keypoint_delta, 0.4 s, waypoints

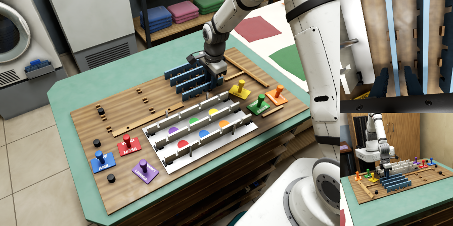R 124 674 709, 0 100 1, -48 -1 88, 28. Base. Camera 719, -4 77 64, 100 5 0

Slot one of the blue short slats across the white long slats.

R501507500486500523512501474 B500500500
